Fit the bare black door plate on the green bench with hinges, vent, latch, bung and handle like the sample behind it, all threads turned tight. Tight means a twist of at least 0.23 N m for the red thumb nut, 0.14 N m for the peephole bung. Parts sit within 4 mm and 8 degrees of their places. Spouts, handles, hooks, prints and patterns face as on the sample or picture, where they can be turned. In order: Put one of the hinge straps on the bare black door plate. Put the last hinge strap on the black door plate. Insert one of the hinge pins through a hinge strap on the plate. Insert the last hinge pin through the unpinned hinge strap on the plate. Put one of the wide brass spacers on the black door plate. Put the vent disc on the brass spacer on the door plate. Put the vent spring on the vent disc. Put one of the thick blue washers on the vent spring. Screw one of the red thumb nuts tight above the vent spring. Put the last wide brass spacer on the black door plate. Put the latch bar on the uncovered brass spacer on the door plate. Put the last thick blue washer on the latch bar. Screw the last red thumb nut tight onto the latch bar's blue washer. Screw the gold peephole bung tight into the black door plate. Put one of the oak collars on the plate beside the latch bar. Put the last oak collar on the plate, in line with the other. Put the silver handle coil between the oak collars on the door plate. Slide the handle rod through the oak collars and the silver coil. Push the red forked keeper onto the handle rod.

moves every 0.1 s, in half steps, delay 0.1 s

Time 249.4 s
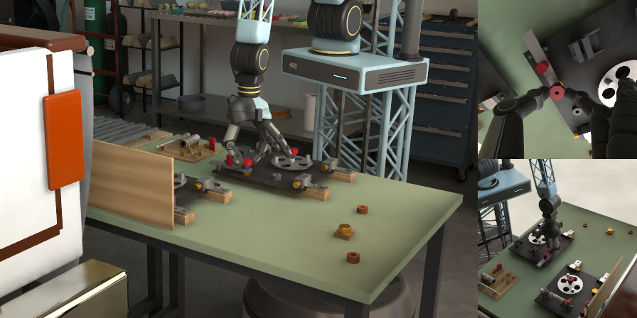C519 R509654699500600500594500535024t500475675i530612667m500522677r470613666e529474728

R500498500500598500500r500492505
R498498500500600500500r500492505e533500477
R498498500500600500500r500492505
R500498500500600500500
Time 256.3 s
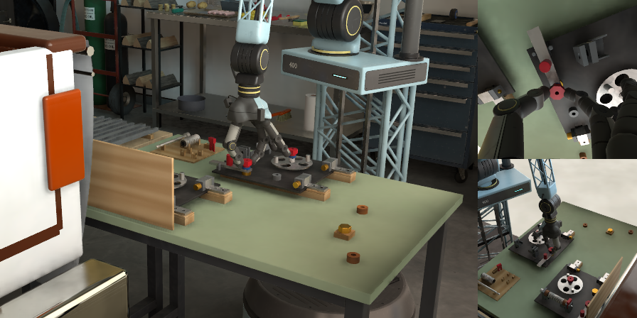C519 R509655699500600500585500552023t500475675i530614665m500521677r470612667e527474730

R500498500500564500500i500492505r500495503
R500498500500582500500i500492505r500495503
R500498500500590500500i500492505r500494503
R500498500500592500500i500492504r500494503e531500479
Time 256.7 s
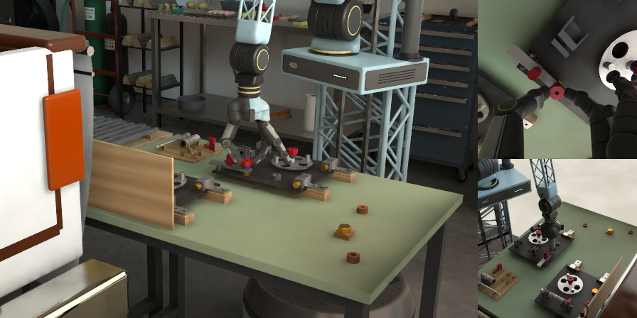C519 R509655699500600500600500497023t500475675i530604671m500521677r470606671e530474727

R498498500500594500500i500492504r500494503
R498498500500594500500i500493504r500494503
R498498500500592500500
R500498500500592500500r500495502
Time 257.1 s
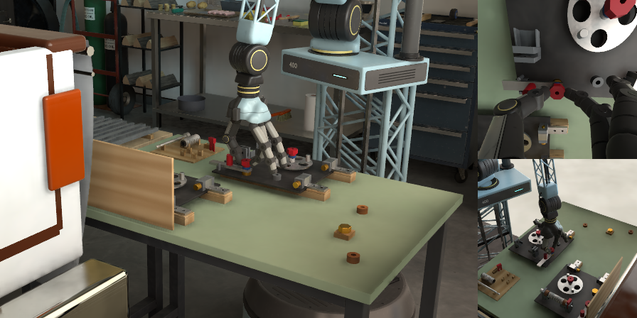C519 R509655699500600500567499426023t500475675i530596676m500521677r470598675e536475723

R500498500500582500500e535504479
R500498500500566500500
R500498500502540500500
hold
